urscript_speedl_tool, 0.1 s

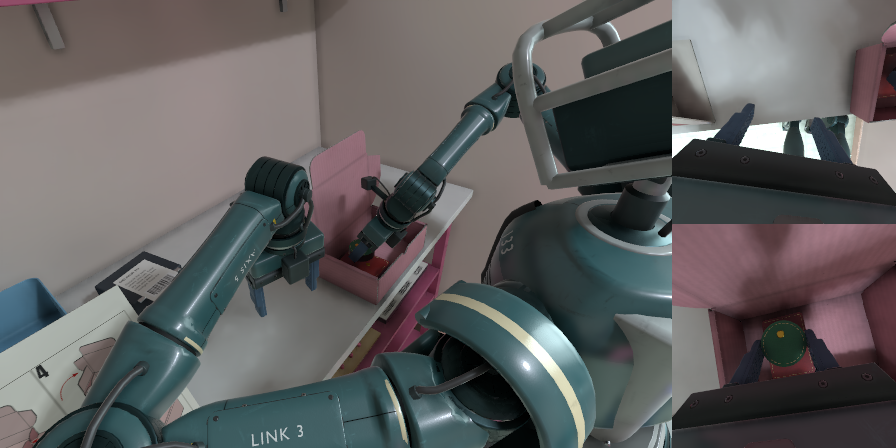R 48 523 632, -41 86 29, 59 0 81, 57. L -87 426 405, -6 99 10, 82 -1 58, 79. Base. Camera 1359, -1 58 81, 100 2 0

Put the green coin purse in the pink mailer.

speedl(in_tool([-0.034, -0.002, 0.056, 0.00, 0.00, 0.00]), a=5) # right
rq_move(139) # right
speedl(in_tool([0.000, 0.000, 0.000, 0.00, 0.00, 0.00]), a=5) # left
rq_move(71) # left
set_base([0.000, 0.000, 0.00])
